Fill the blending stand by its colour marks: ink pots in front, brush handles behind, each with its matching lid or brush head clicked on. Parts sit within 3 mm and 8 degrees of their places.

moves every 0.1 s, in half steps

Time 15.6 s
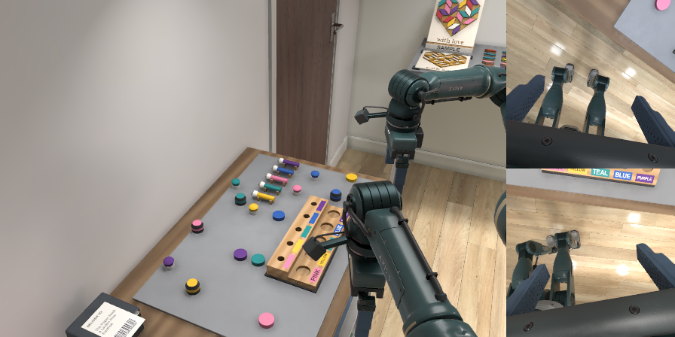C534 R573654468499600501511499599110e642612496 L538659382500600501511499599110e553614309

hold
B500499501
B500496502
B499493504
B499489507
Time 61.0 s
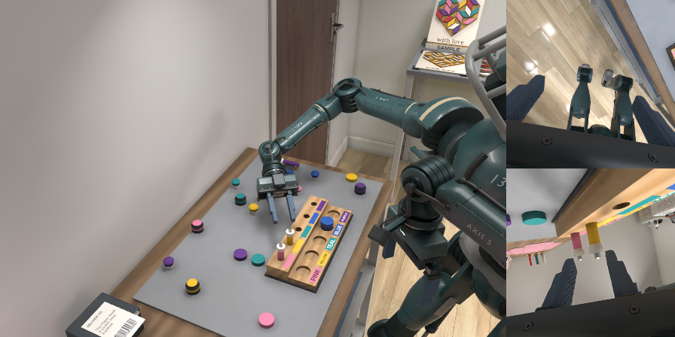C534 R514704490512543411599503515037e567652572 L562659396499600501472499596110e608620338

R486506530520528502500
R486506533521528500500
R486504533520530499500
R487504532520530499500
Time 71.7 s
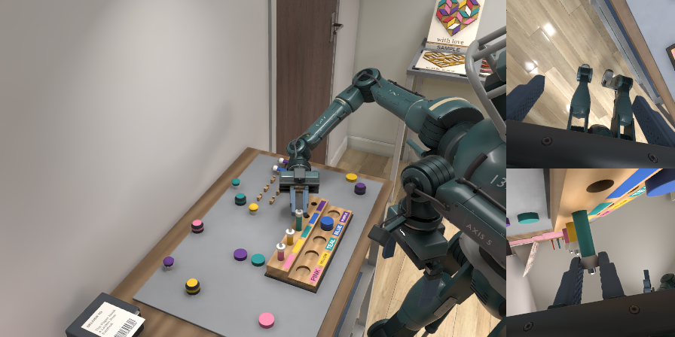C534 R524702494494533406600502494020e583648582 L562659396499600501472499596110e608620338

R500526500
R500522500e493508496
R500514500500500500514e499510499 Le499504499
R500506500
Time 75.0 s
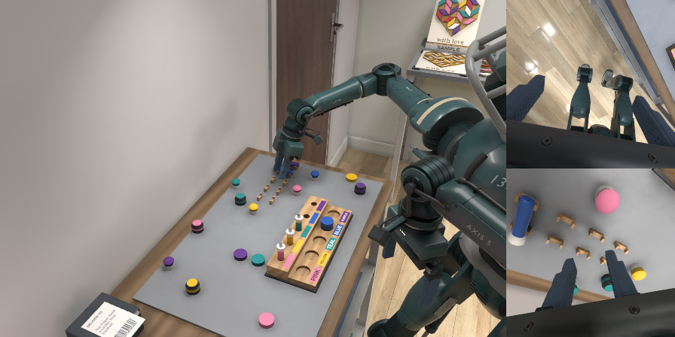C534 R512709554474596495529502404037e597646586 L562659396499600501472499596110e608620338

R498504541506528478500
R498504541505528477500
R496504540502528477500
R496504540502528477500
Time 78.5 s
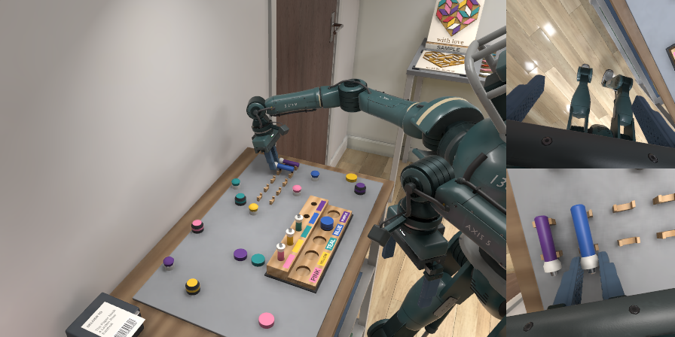C534 R512719579526596491461502408020e571653574 L562659396499600501472499596110e608620338

R501466490507476520500
R502470483505472521500
R505472477505472521500
R503476473505472521500
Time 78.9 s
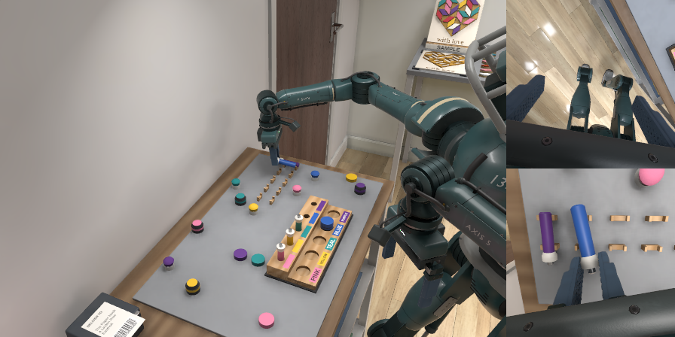C534 R512712575510599500481502402020e580650580 L562659396499600501472499596110e608620338

R503480470504472522500
R506482467502472521500
R507484466500472521500
R505486464498472523500
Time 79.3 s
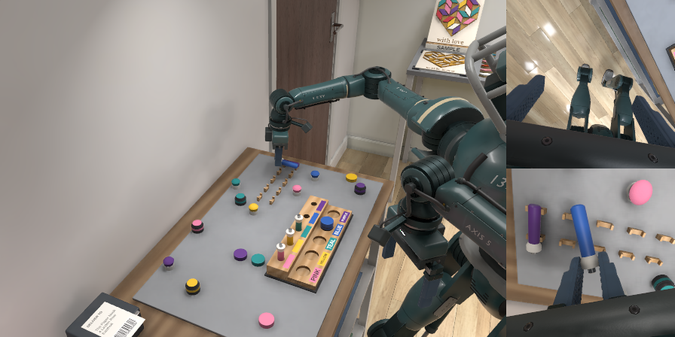C534 R513708569495600502500502400020e589648584 L562659396499600501472499596110e608620338

R507488463498472523500
R508488461497472521500
R508488461495472520500
R507490460494472522500
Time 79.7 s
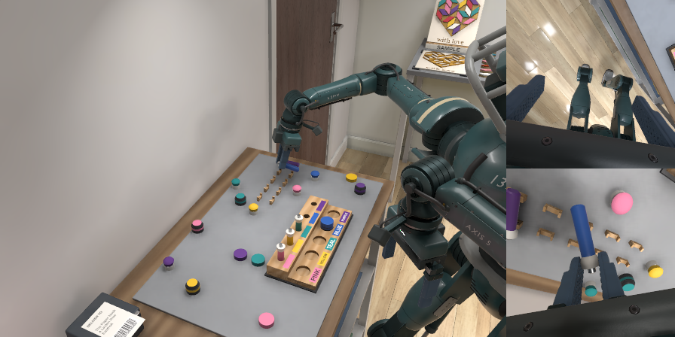C534 R514705559476597496525502403020e598646586 L562659396499600501472499596110e608620338

R507490460494474522500
R507490460492474520500
R510488460492472520500
R510488460490472520500e531504504
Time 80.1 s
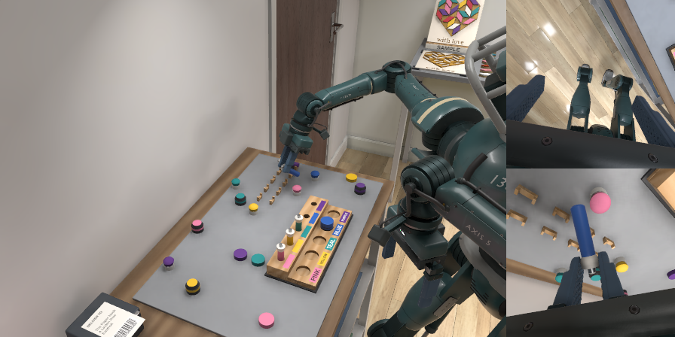C534 R516703551465593486542503409020e605645587 L562659396499600501472499596110e608620338

R508488459488472519500
R509488457488472519500
R509490457488472519500
R509488457485472519500
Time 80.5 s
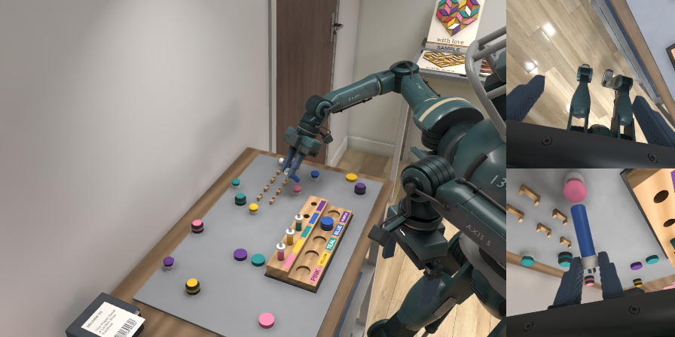C534 R518700540456584467563503422020e611645588 L562659396499600501472499596110e608620338

R511488458484472518500
R514488455484472515500
R512486457484472515500
R514488458482472514500
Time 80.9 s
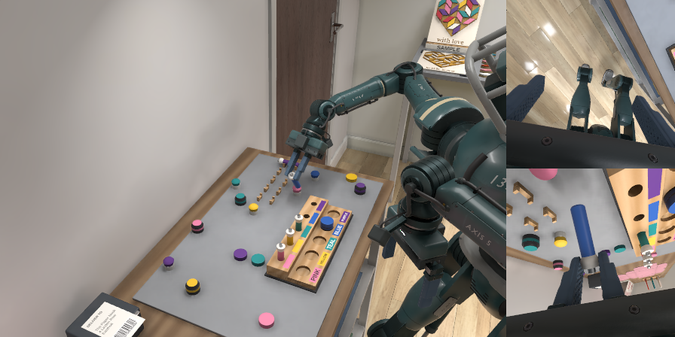C534 R521698532455574450576502435020e614646588 L562659396499600501472499596110e608620338

R515490457482472514500
R515488457482472514500
R515488457481472512500
R515490457481470509500
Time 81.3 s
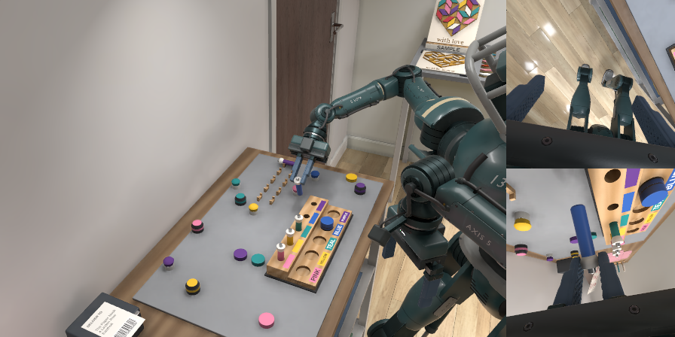C534 R524696522462562432588502453020e614649588 L562659396499600501472499596110e608620338

R518492457479470508500
R518494457479472508500
R518498460479472508500
R515502465478472507500
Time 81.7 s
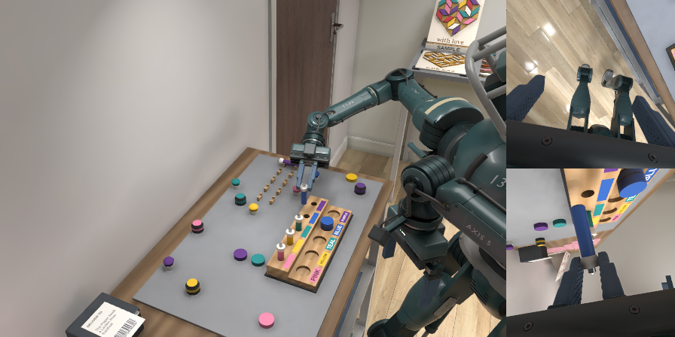C534 R529695512478546414597502476020e609651588 L562659396499600501472499596110e608620338

R514506472479472505500
R512508481480474504500
R507510490482478502500
R503506497490488502500
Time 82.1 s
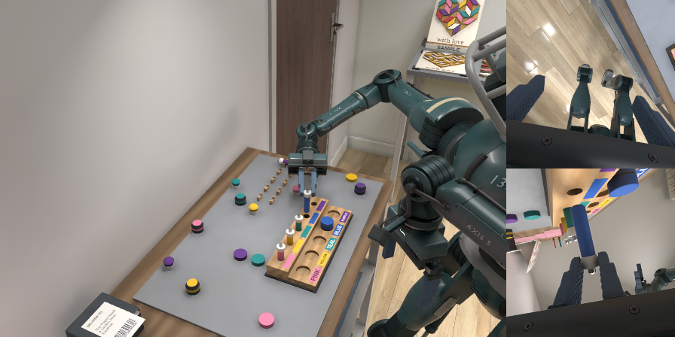C534 R531696508493533406600501493020e600652586 L562659396499600501472499596110e608620338

R501502499
hold
hold
R500512500
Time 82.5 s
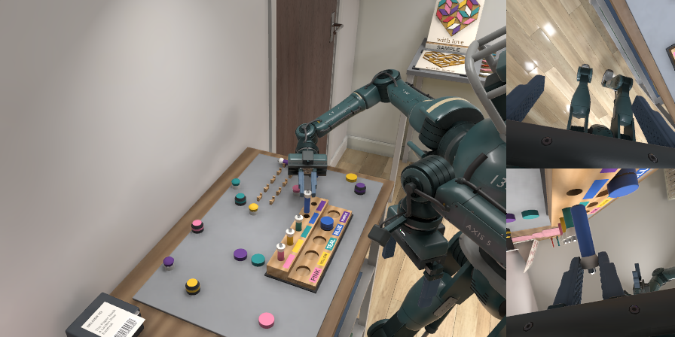C534 R531697508494532406600502494020e600652586 L562659396499600501472499596110e608620338

R500522500
R500524500
R500522500
R500514500
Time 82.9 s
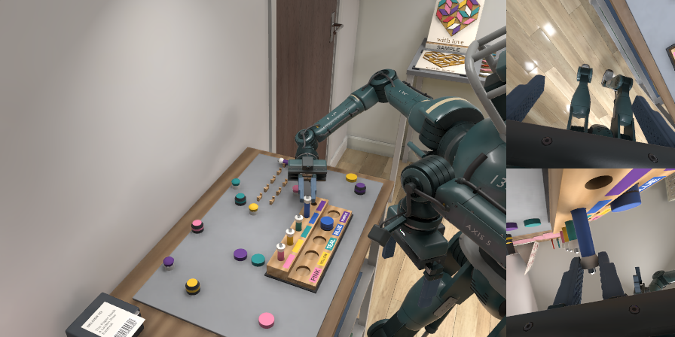C534 R531702508494532406600502494020e597651586 L562659396499600501472499596110e608620338

hold
hold
hold
R500514500
R500526500
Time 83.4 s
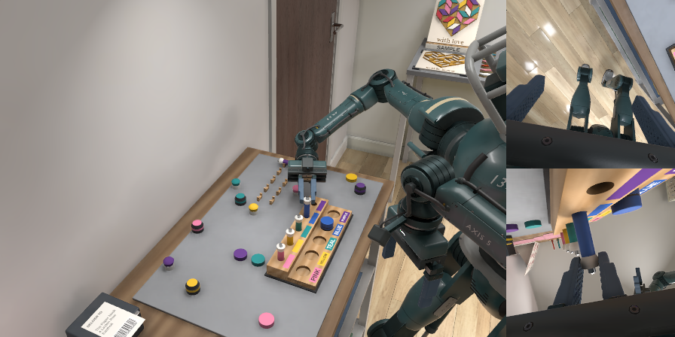C534 R531703508494533406600502494020e596651586 L562659396499600501472499596110e608620338

R500524500
R500516500499500499514
hold
hold
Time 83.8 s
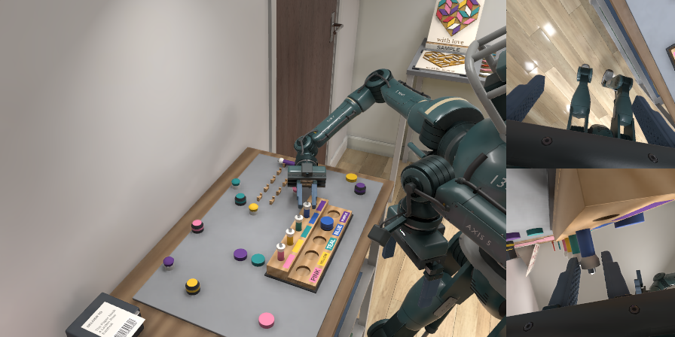C534 R531707508494532405600501494032e594651585 L562659396499600501472499596110e608620338

hold
hold
hold
hold
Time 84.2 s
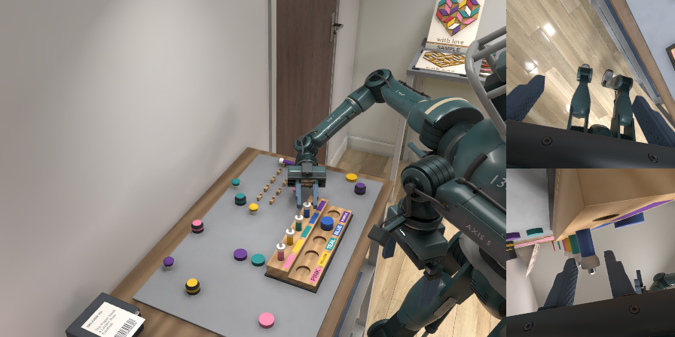C534 R531707508494532405600501494034e594651585 L562659396499600501472499596110e608620338

R501488520503502500500e514496505
R500478538506504500503e536494511
R496484543511514499500
R490494540517522496500
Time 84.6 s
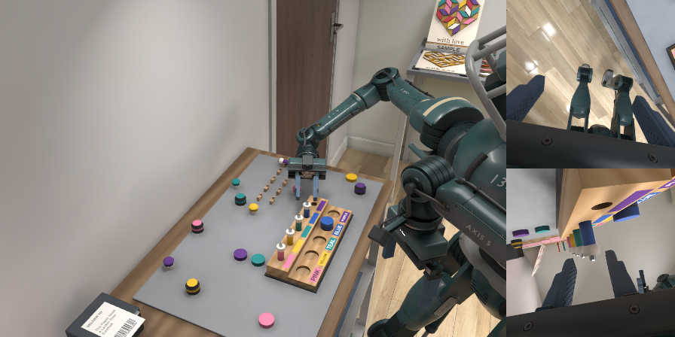C534 R531704514489536407599501489037e601650587 L562659396499600500472499596110e608620338

R486500542521526495500
R486504542521528495500
R486504542521528495500
R486506542522528493500
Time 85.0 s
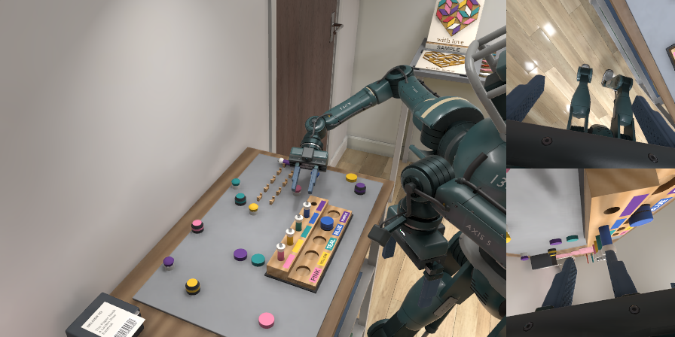C534 R528704524472551419595501468037e610649588 L562659396499600501472499596110e608620338

R486506545522528490500
R486506545521528489500
R488506543518528489500
R489506542519528488500
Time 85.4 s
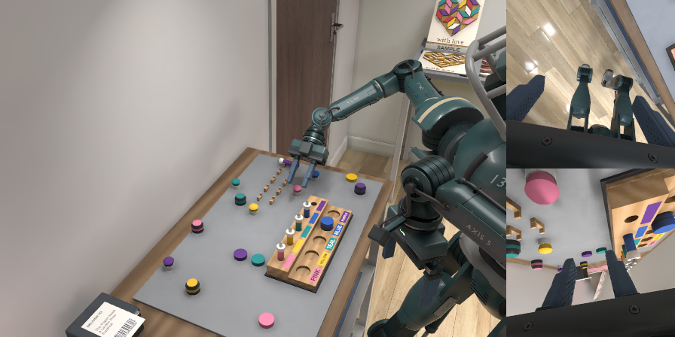C534 R525705532462564433587501451037e615644588 L562659396499600500472499596110e608620338

R491506543519528488500
R489508544518530486500e504480498
R489508544516530485500e499484499
R491506543515528484500
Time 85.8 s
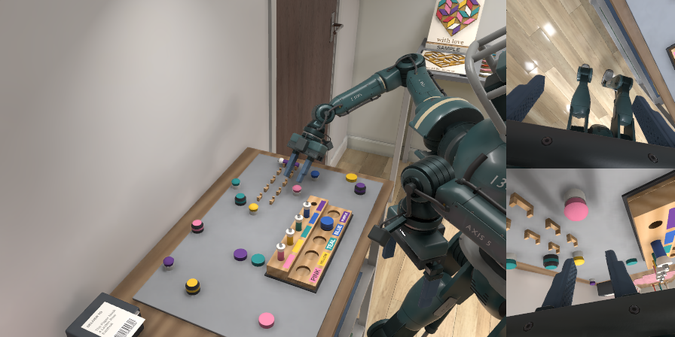C534 R522707542455576453574502433037e615639587 L562659396499600501472499596110e608620338

R492506544516528482500
R492506544515528481500
R492506544512528481500
R494506546512530481500
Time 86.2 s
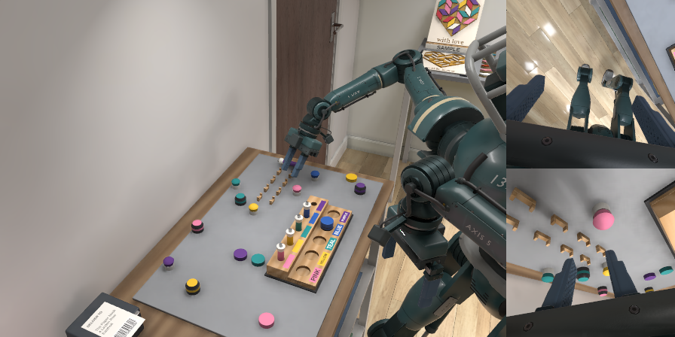C534 R520708554459587473556501417037e612636587 L562659396499600500472499596110e608620338

R495504544512530481500
R495504541510528480500
R495504541509528478500
R495504541509528478500
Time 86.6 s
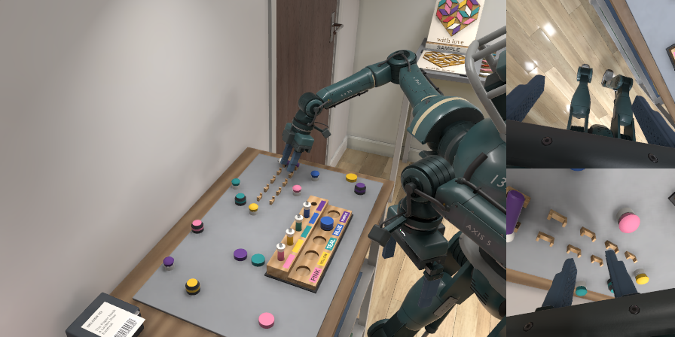C534 R519709563469594489536501407037e607637587 L562659396499600501472499596110e608620338

R495504541508528480500
R498504541506528478500
R498504541505528477500
R496504540503528479500
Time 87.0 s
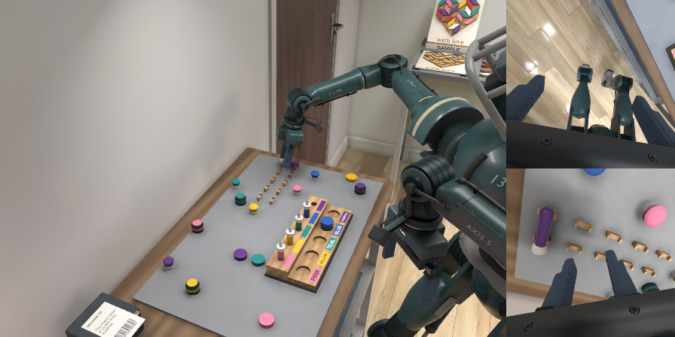C534 R518710572483599499515501401037e600640586 L562659396499600501472499596110e608620338

R497504538502528477500
R497504538500528476500
R496504537499528477500
R496504537499528477500
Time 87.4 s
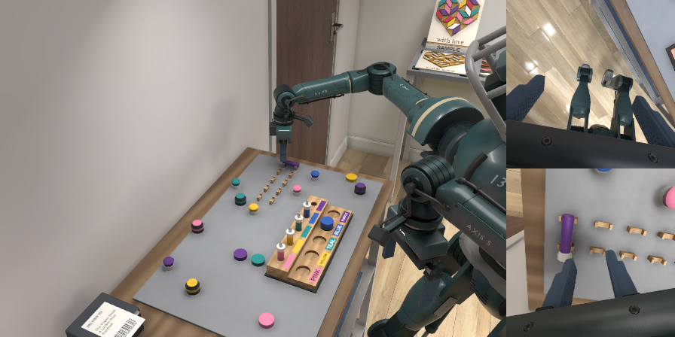C534 R518711581501600500492500400037e592645585 L562659396499600501472499596110e608620338

R496504534499526477500
R497506533498526479500
R497506530495528479500
R498506526495528479500
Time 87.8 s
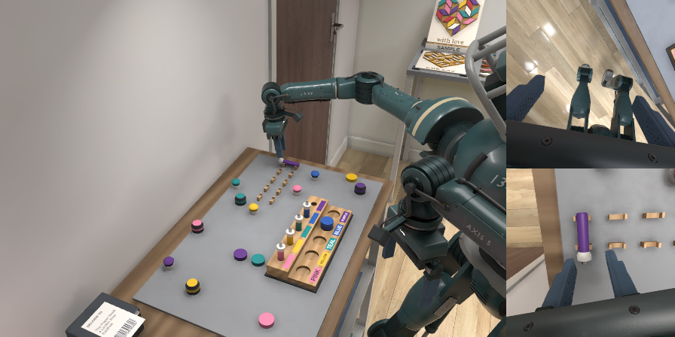C534 R518711587516599496474501403037e582652581 L562659396499600501472499596110e608620338

R499508516493526480500
R501508511494522483500
R500504506498512490500
hold
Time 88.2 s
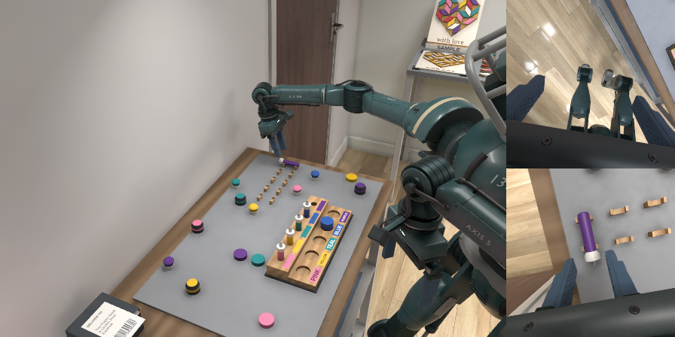C534 R518713590529595487457501410037e574656576 L561659396499600500472499596110e608620338

hold
hold
R500530500
R500556500
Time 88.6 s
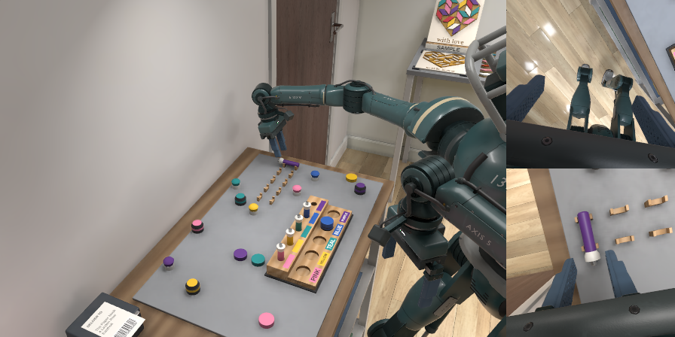C534 R518716590529595488457501410037e574657576 L562659396499600501472499596110e608620338

R500552500
R501530501
R500514500
R500504500
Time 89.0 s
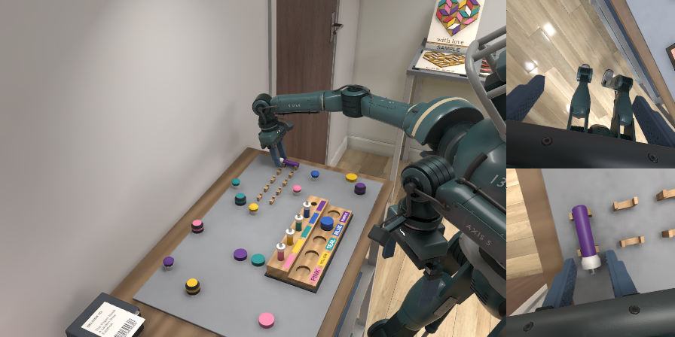C534 R518723591529595488457501410037e573659575 L562659396499600501472499596110e608620338

hold
R500498500500500500462
R500500500
hold
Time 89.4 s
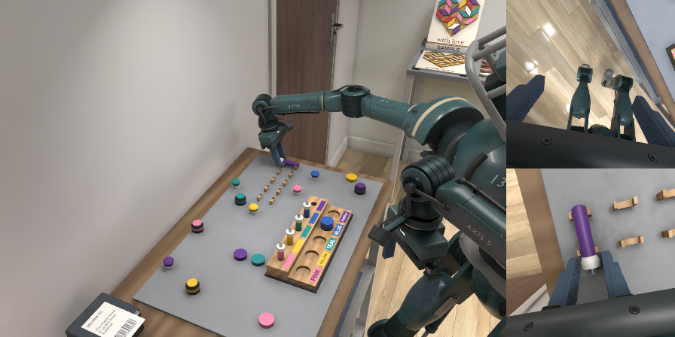C534 R518723591529595488457501410024e573659575 L562659396499600501472499596110e608620338

hold
hold
hold
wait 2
R500484500500498503500
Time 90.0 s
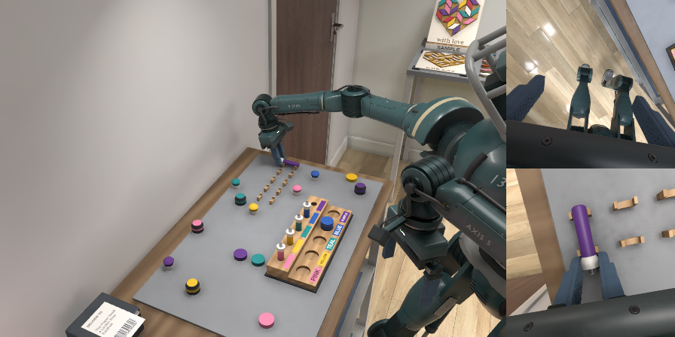C534 R518723591529595488457501410020e573659575 L562659396499600500472499596110e608620338

R500468497502492507500
R501466493505482513500
R502472486506474517500
R505478480507472520500
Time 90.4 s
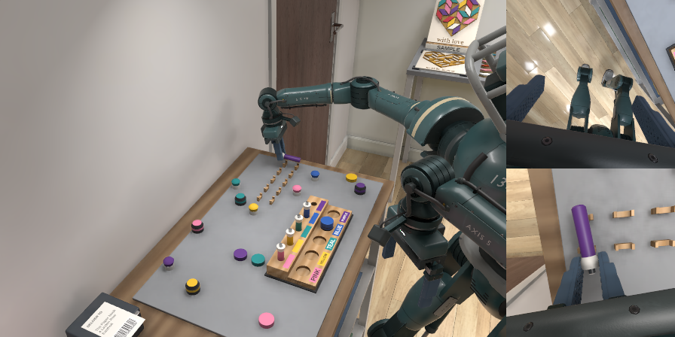C534 R518716588519598496471502404020e580654580 L562659396499600500472499596110e608620338

R505480477507472520500
R506482473504472520500
R504484471502470521500
R506486470502470521500
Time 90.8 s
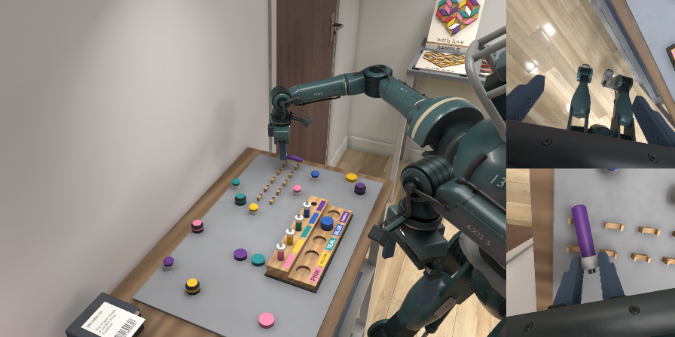C534 R519713583506600502491502400020e590646584 L562659396499600501472499596110e608620338

R506486470501472520500
R504486469500472521500e540478510
R506488467500470521500e541482508
R507488466497472521500
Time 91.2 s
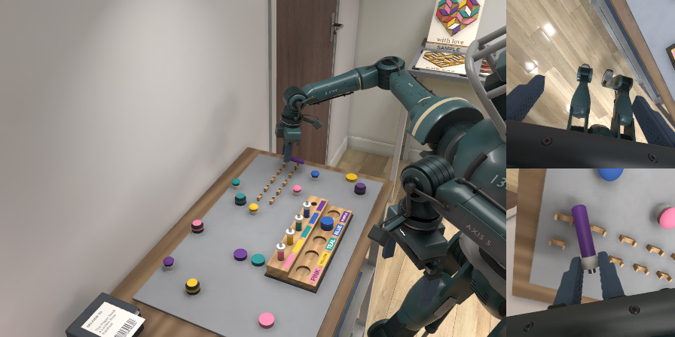C534 R520709575487599501516504401020e599641586 L562658396499600500472499596110e608620338

R507488466495472520500
R507488466495472520500
R505488464495472520500
R507488466492470520500
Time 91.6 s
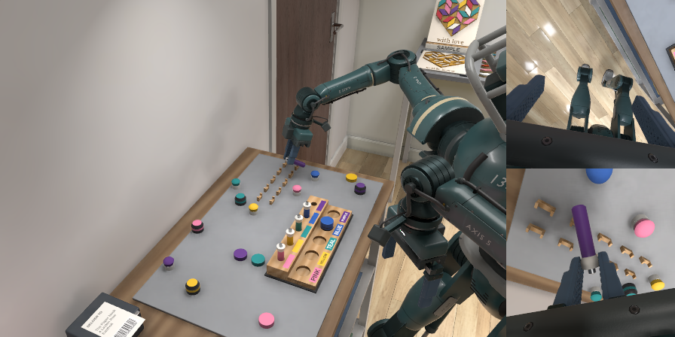C534 R521707568472596493537504407020e608636587 L562659396499600500472499596110e608620338

R508488464491470519500
R508488461491472519500
R507488463490472520500
R508488464488472519500
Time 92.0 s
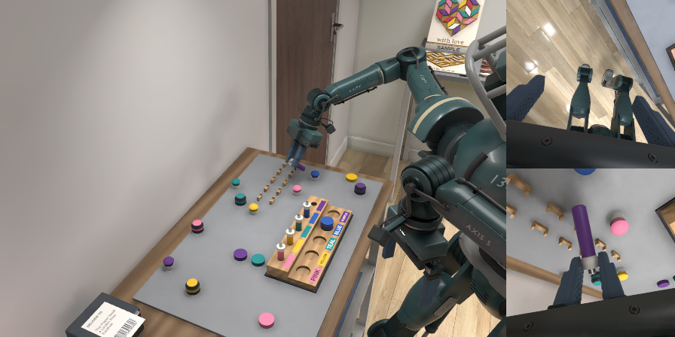C534 R523704559461590479556505417020e615634587 L562659396499600501472499596110e608620338

R510488463488472516500
R510486460487472515500
R511486461485472516500
R511486461485470516500
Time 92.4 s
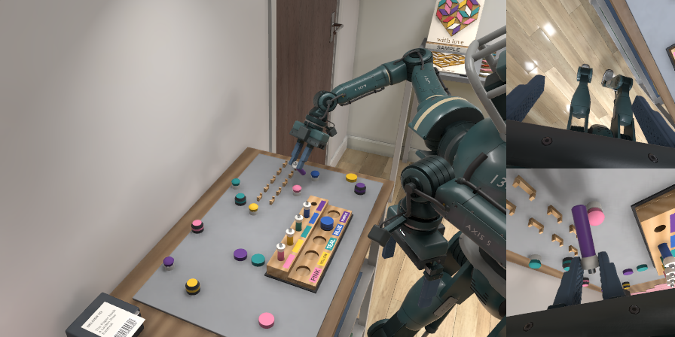C534 R525702552458583463570505429020e620636587 L562659396499600501472499596110e608620338

R512486460484470515500
R512488460484470512500
R514488461484472512500
R514488461482472511500
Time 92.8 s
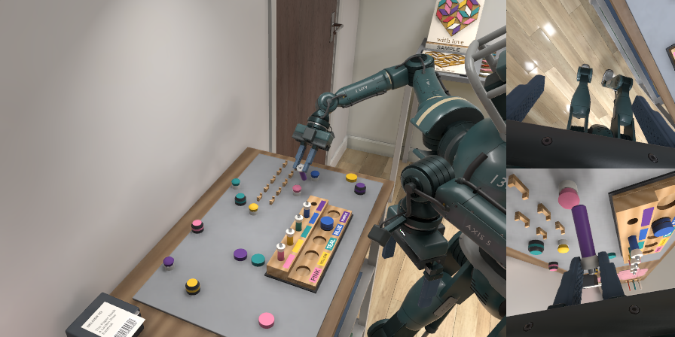C534 R528699542461571442585505448020e622640587 L562659396499600501472499596110e608620338

R515486462481470509500
R515488462481470509500
R515490460481472509500
R515490460480472507500
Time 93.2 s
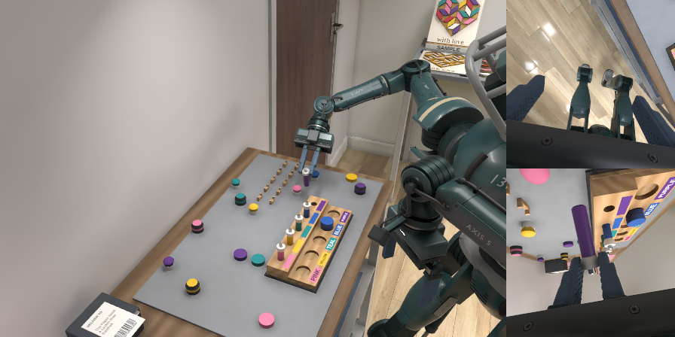C534 R532696533472559424595504468020e620645588 L562659396499600501472499596110e608620338

R517490464479472505500
R517494464479472505500
R517498467480472504500
R516500471479470502500
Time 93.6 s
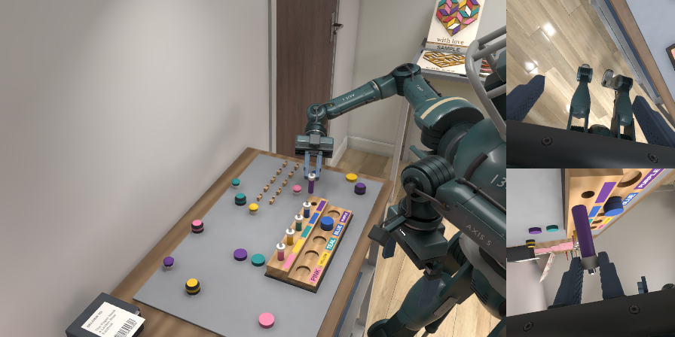C534 R536695525488545412599504489020e614648588 L562659396499600501472499596110e608620338

R513504477479472500500
R509508484482474499500
R508508491484478499500
R506504497490488499500
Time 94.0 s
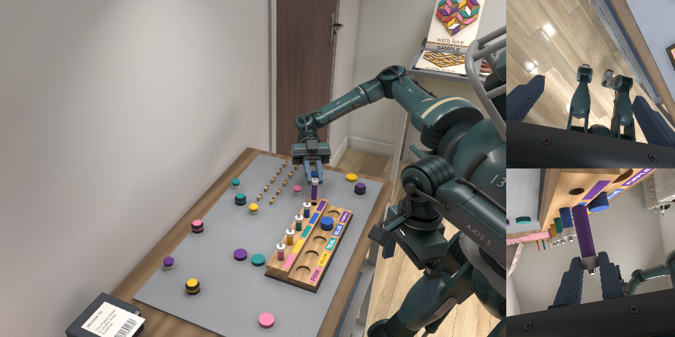C534 R538697522506533406600503507020e604649587 L561659396499600501472499596110e608620338

R501502499
R500502500500500500500
hold
R500502500
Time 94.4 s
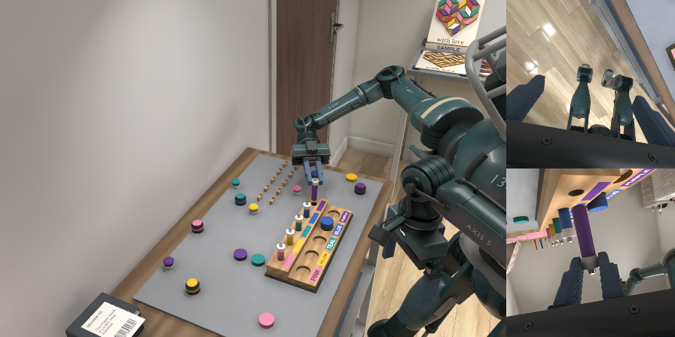C534 R538697522506532406600503507020e603649587 L562659396499600501472499596110e608620338

R501510499
R501522499
R500526500
R500522500501500499500
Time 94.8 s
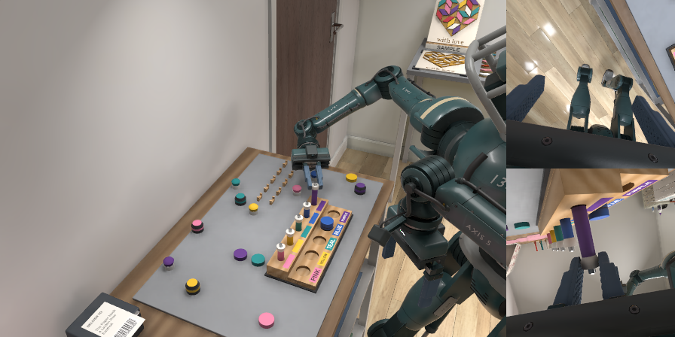C534 R538701522506532405600503507020e601649587 L562659396499600501472499596110e608620338

R500512500
hold
hold
R500514500
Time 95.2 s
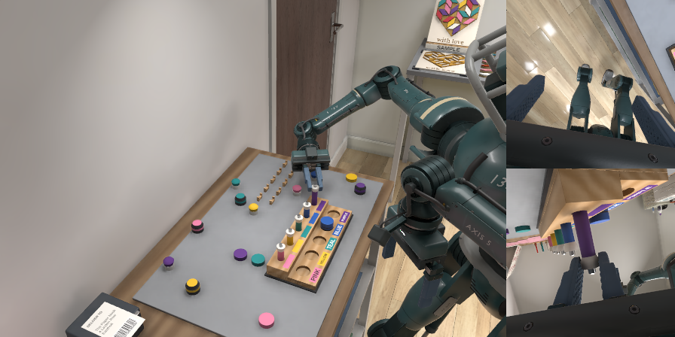C534 R538703522506533406600502507020e600649587 L562659396499600501472499596110e608620338

R500526500
R500524500
R500514500500500500514
R500506500
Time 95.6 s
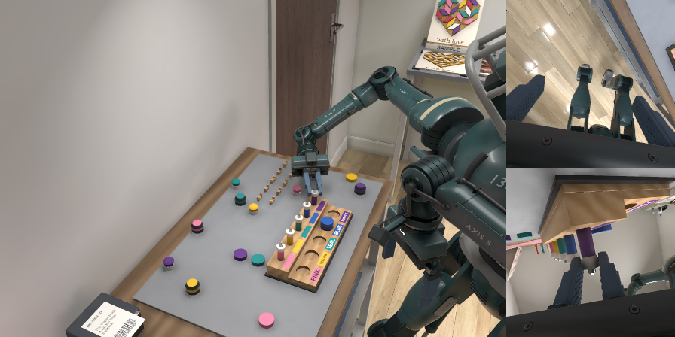C534 R538707522506532406600502508025e598649586 L562659396499600501472499596110e608620338

hold
hold
hold
hold
R498488517
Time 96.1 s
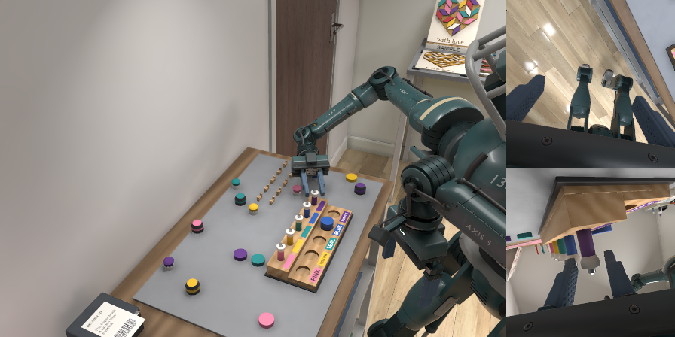C534 R538707522507532406600502508034e598649586 L562659396499600501472499596110e608620338

R499472531
R498450526e531502504
R499436513e533506506
R500442500
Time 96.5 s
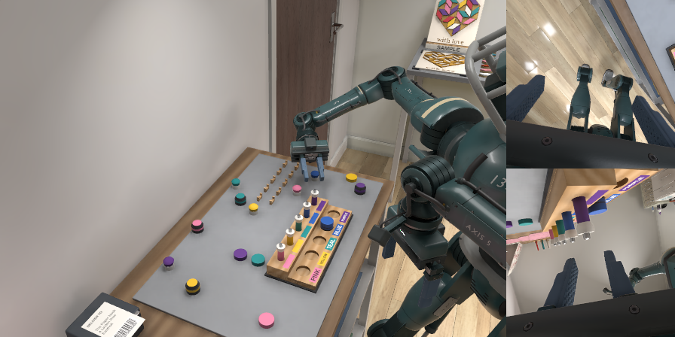C534 R538697527506533406600502507034e603650587 L562659396499600501472499596110e608621338

R501460493
R500480494
hold
hold
hold
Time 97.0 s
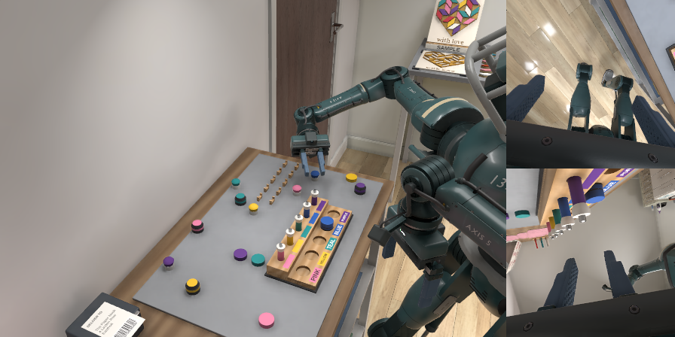C534 R538692526506533406600502507034e605649587 L562659396499600501472499596110e608621338

B502502500
B506507500
B512514500
B519521499
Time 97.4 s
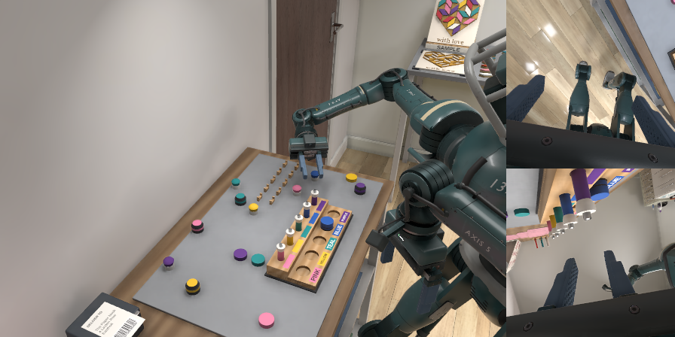C534 R536692521506532406600502507034e604649584 L559658391499600500472499596110e606621335

B524527499
B526531500
B528532500
B528531499
